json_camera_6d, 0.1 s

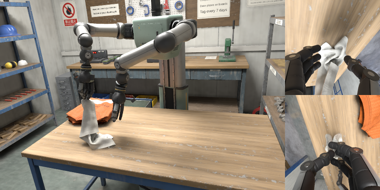R -327 11 1250, -7 99 14, 46 -9 88, 0, tips 0 -4 142, 23 0 143, 0 14 149, -23 0 143. L -153 129 1243, -18 98 8, -4 7 -100, 54, tips 0 37 145, 23 -35 147, 0 -35 147, -23 -35 147. Base. Camera 1449, -8 -94 -33
{"right": {"position": [-0.327, 0.011, 1.250], "rotation": [-0.886, -0.131, 0.444, 0.457, -0.092, 0.884], "gripper": 0.000, "thumb": [0.000, -0.004, 0.142], "index": [0.023, 0.000, 0.143], "middle": [0.000, 0.014, 0.149], "ring": [-0.023, 0.000, 0.143]}, "left": {"position": [-0.153, 0.129, 1.243], "rotation": [0.984, 0.178, -0.027, -0.041, 0.073, -0.996], "gripper": 0.054, "thumb": [0.000, 0.037, 0.145], "index": [0.023, -0.035, 0.147], "middle": [0.000, -0.035, 0.147], "ring": [-0.023, -0.035, 0.147]}, "base": [0.000, 0.000, 0.000]}

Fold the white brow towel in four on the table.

{"right": {"position": [-0.327, 0.011, 1.250], "rotation": [-0.886, -0.131, 0.444, 0.457, -0.092, 0.885], "gripper": 0.000, "thumb": [0.000, 0.005, 0.138], "index": [0.023, 0.000, 0.143], "middle": [0.000, 0.000, 0.143], "ring": [-0.023, 0.000, 0.143]}, "left": {"position": [-0.160, 0.131, 1.245], "rotation": [0.975, 0.221, 0.024, 0.017, 0.035, -0.999], "gripper": 0.053, "thumb": [0.000, 0.036, 0.145], "index": [0.023, -0.034, 0.147], "middle": [0.000, -0.034, 0.147], "ring": [-0.023, -0.034, 0.147]}, "base": [0.000, 0.000, 0.000]}
